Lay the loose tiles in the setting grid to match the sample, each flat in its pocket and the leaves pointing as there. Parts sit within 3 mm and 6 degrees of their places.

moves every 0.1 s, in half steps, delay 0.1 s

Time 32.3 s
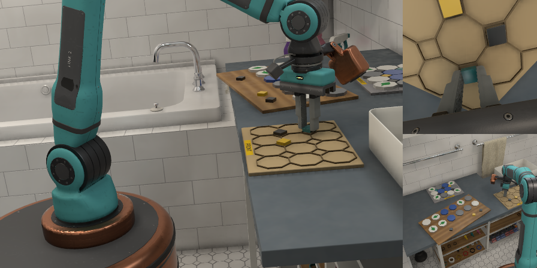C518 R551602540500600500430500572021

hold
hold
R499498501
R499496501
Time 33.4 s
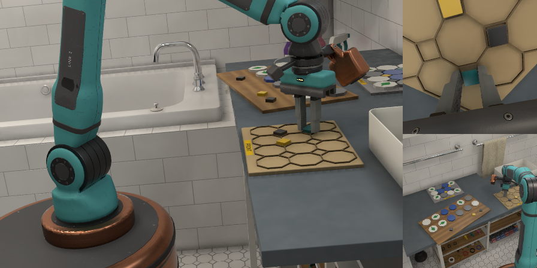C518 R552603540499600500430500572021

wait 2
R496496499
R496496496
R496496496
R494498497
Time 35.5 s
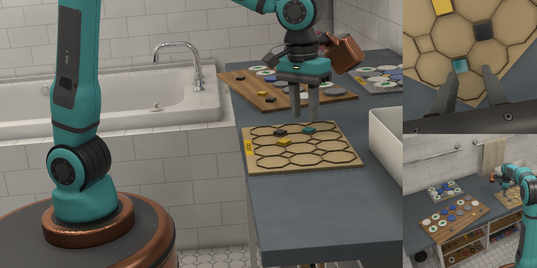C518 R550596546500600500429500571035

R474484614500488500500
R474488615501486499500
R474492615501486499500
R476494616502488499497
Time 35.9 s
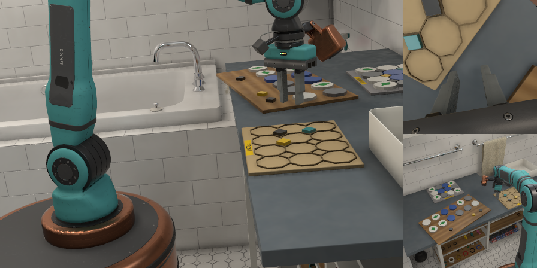C518 R545593566500600500424500565032

R475498617500488500500
R475500617501488502500
R476502614503486500500
R477506608503488500500
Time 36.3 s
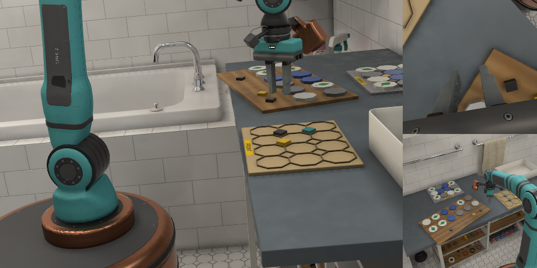C518 R541593589500600499419500558029

R480508590502490499500
R485510568500492500500
R490512540
R496512519
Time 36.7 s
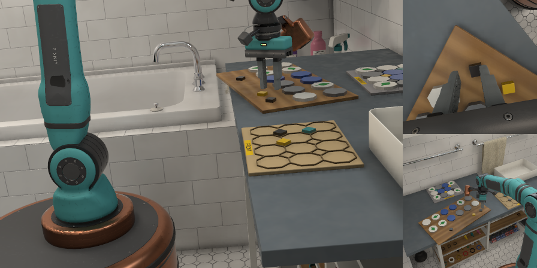C518 R538594604500600499415500553029

hold
R498502501502500499500
hold
hold
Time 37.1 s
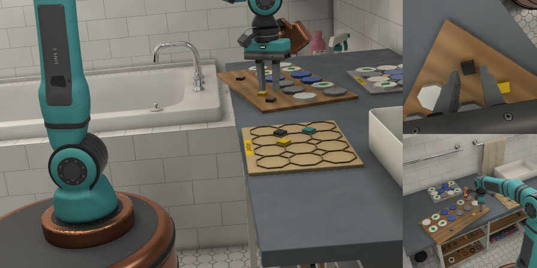C518 R537596606500600500415500553029

hold
R501514502500502500500
R501530502500504500500
R501536502
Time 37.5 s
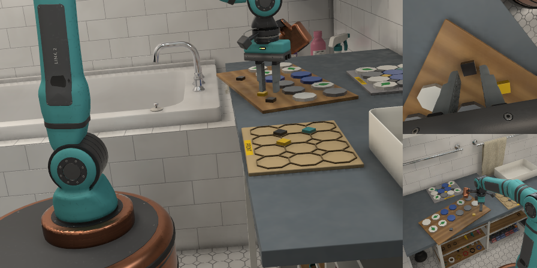C518 R538599606500600500416500554029

R498528501
R498514501
hold
hold
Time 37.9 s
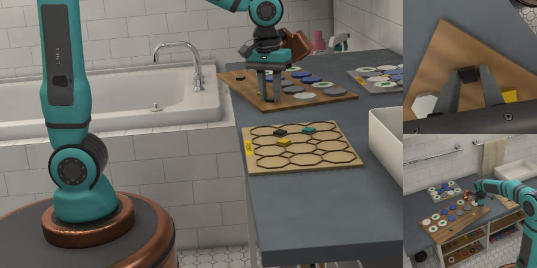C518 R538603606500600500416500554029

R498498501500500500472
hold
hold
hold
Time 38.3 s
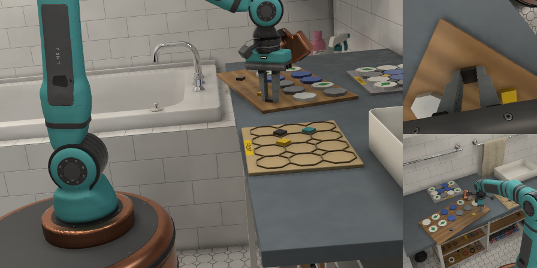C518 R538603606500600500416500554021

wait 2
R499478498
R501462490
R505456456500502500500
R512464419500504500500
R516476389500508500500
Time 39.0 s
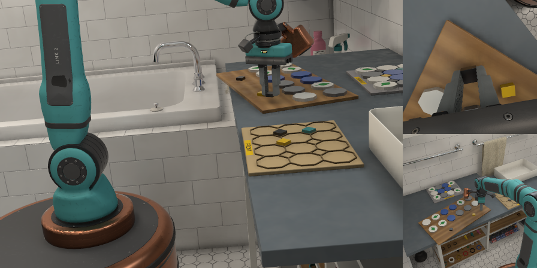C518 R538598604500600500416500554021

R519484377500510500500
R518490374497510499500
R519494371497510500500
R518496373497510500500
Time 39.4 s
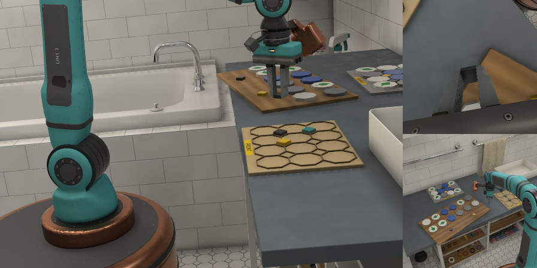C518 R542595580500600501420499559021

R518496371497510500500
R518498371498510501500
R519500371497510500500
R520504371497510500500
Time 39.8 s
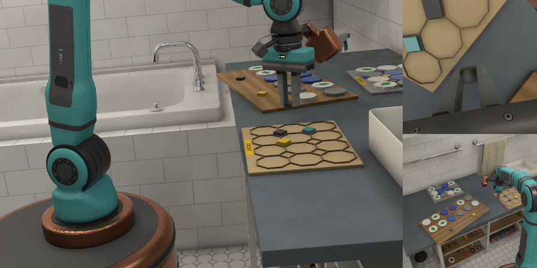C518 R546594557500600501424499565021

R519506375497510500500
R517506383500510500500
R516510396500510500500
R512512420
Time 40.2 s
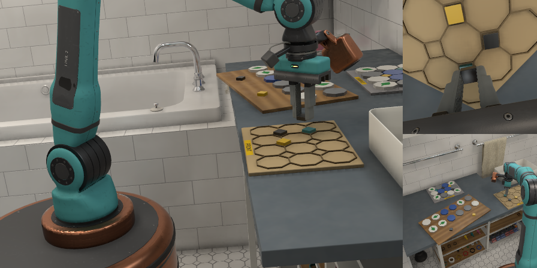C518 R550596535500600501428499569021

R507512445497506500500
R504512470
R498510487
hold
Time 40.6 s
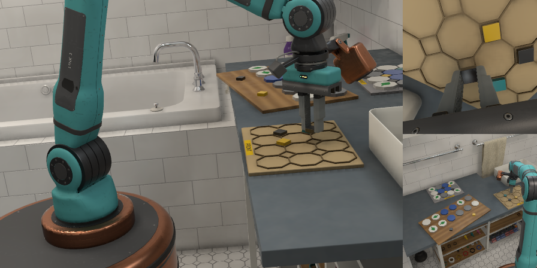C518 R551598525500600500430500572021

hold
R499498501
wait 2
R500506500
R500516500
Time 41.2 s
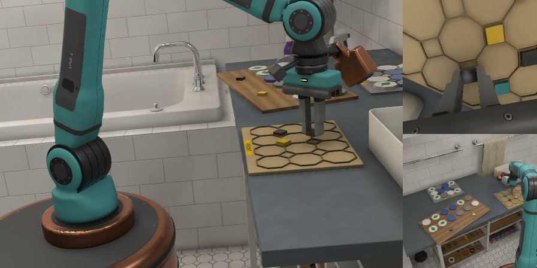C518 R551599525500600500430500572021

R499518501
R499514501
hold
R499502501500500500514
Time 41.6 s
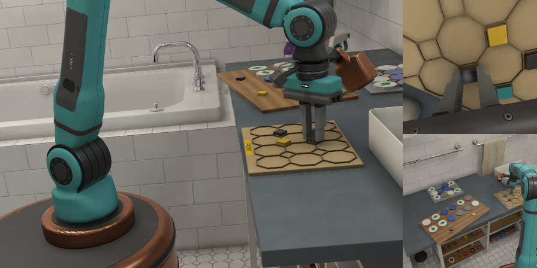C518 R551603525500600500430500572021

hold
hold
hold
hold
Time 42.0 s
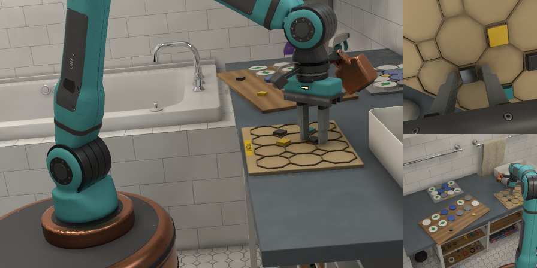C518 R551603525499600500430500572035

hold
R499478501
R502460510
R509450539500504500500
R521454573500508500508
R530464598500514500500
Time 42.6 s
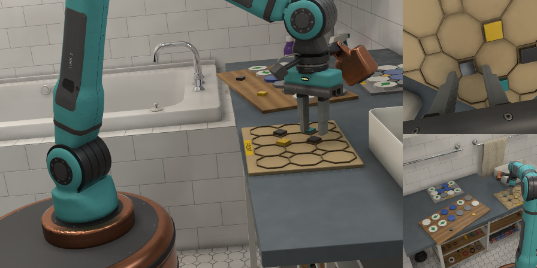C518 R553597528499600500431500573035

R535472609501518499514
R535480614501522499500
R534486615501522498508
R535488615500522500500
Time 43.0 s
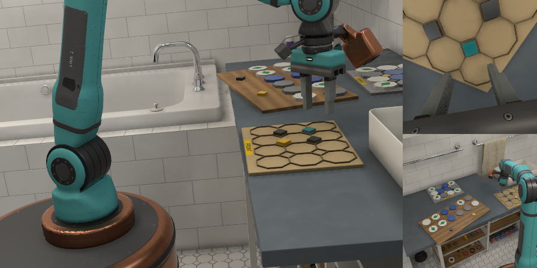C518 R558593545500600500439500579050

R536490614500522500507
R536492615500524500500
R537494615501524498500
R536496615501522498500
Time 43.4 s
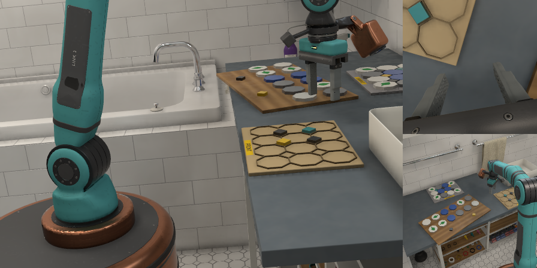C518 R566591569499600500453500588065

R535498615501522498500
R536500616501522498500
R536502614503522499500
R536506613502522501500
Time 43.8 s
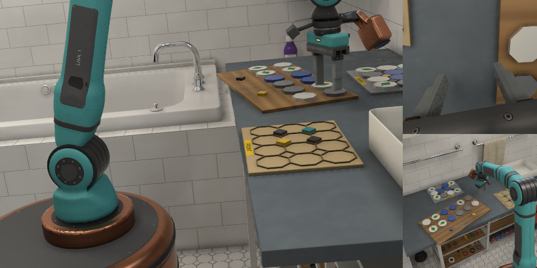C518 R572591587500600499464501593065

R533510607502522501500
R525512587500518500500
R518512563501514498500
R510512535
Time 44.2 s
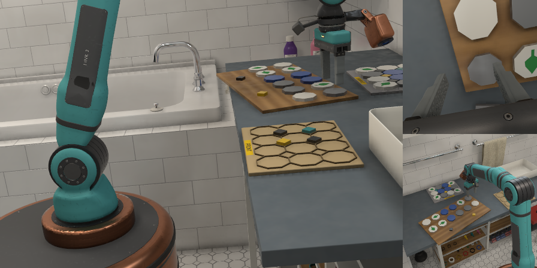C518 R579594607500600500478500597065

R504512517
hold
R498502502
R498498502
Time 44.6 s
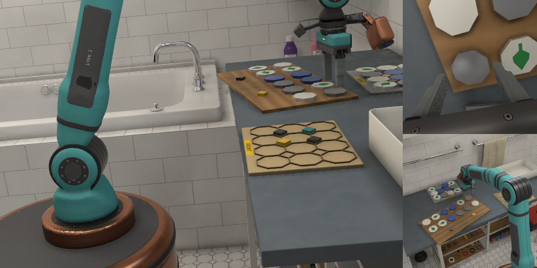C518 R580596611500600500480500598065

hold
hold
R502514502500498500500
R504530503500496500500
R504536503
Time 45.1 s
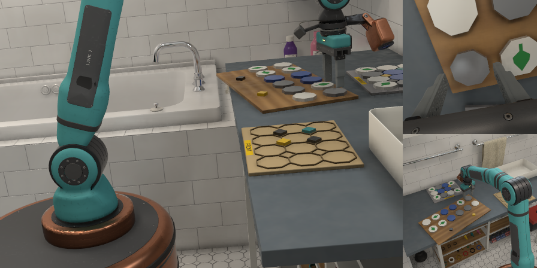C518 R580598611500600500479500598065

R500530502
R498516502
hold
hold
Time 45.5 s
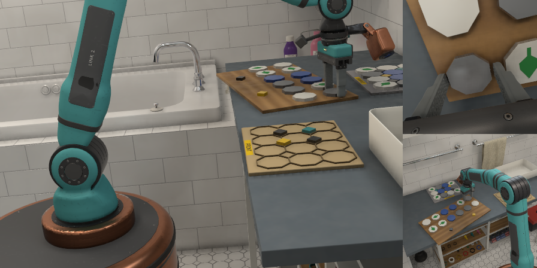C518 R581603611500600500478500598065

R498498500500500500460
R498498500500500500460
R498498500500500500460
R498496502500500500490
R498496502500500500490
R498496502500500500490
hold
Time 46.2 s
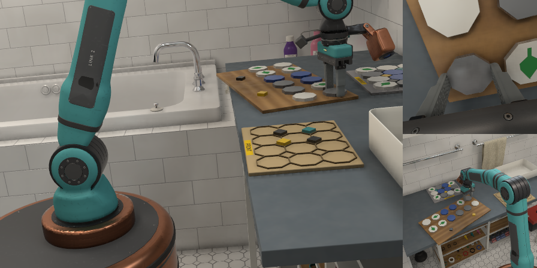C518 R581603611500600500478500598057

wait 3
R498478500
R496462491
R487456458
R476464423500504500500
R468474395500506500500
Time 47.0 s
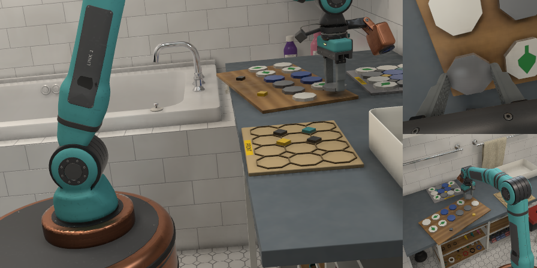C518 R580598607500600500478500598057

R464482382500510500500
R465488379498510500500
R466492378498510500500
R466494379498510500500
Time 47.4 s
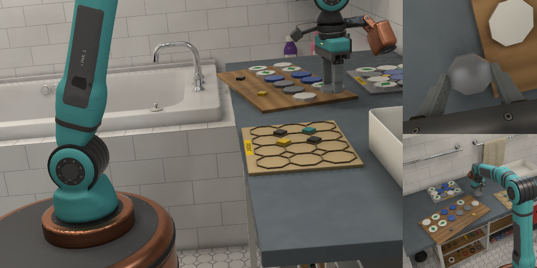C518 R574595586500600501484499599057

R464496377498510500500
R464498378498512500500
R464498379498512500500
R464500380498510500500
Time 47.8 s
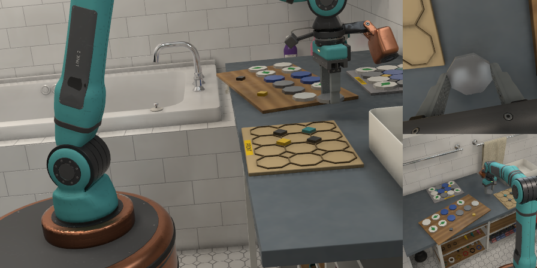C518 R568595563500600501491499600057

R465502381498510500500
R467506388498510500500
R471508399498510500500
R476510423498508500500
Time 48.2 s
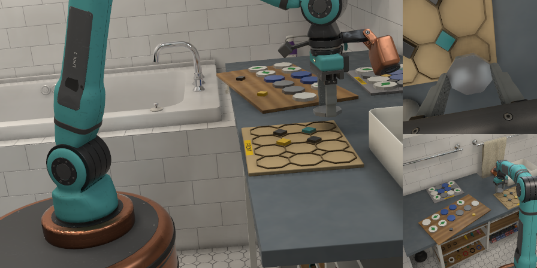C518 R562596542500600501498499600057

R485512446500506502500
R490512472
R496510488500502500500
R496504498
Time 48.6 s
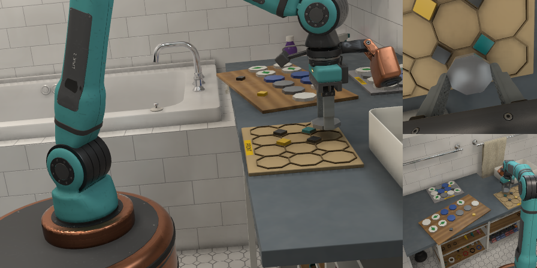C518 R559599532500600501501499600057

hold
hold
hold
R498506500
R498516500
